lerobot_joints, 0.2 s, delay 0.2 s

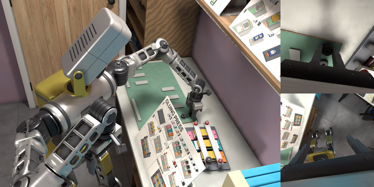R joints 108 41 -64 117 -59 115 -94, 307 -150 419, 0 0 -100, 0 -100 0, 110. L joints 86 90 -124 79 -82 53 37, 285 592 21, 0 0 -100, 78 -63 0, 29. Torso joints 462. Base. Camera 710 -574 1211, -42 62 -66, 80 60 5
{"right_j1.pos": 107.6, "right_j2.pos": 41.0, "right_j3.pos": -64.2, "right_j4.pos": 116.8, "right_j5.pos": -58.6, "right_j6.pos": 115.3, "right_j7.pos": -93.9, "right_grip.pos": 100, "left_j1.pos": 85.9, "left_j2.pos": 90.1, "left_j3.pos": -124.1, "left_j4.pos": 79.5, "left_j5.pos": -81.6, "left_j6.pos": 52.6, "left_j7.pos": 37.3, "left_grip.pos": 26, "t1.pos": 461.6, "forward.pos": 0.0, "left.pos": 0.0, "turn_left.pos": 0.0}

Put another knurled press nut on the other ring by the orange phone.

{"right_j1.pos": 107.6, "right_j2.pos": 41.0, "right_j3.pos": -64.2, "right_j4.pos": 116.8, "right_j5.pos": -58.6, "right_j6.pos": 115.3, "right_j7.pos": -93.9, "right_grip.pos": 100, "left_j1.pos": 88.6, "left_j2.pos": 93.9, "left_j3.pos": -119.3, "left_j4.pos": 83.1, "left_j5.pos": -85.7, "left_j6.pos": 59.6, "left_j7.pos": 38.9, "left_grip.pos": 17, "t1.pos": 461.6, "forward.pos": 0.0, "left.pos": 0.0, "turn_left.pos": 0.0}
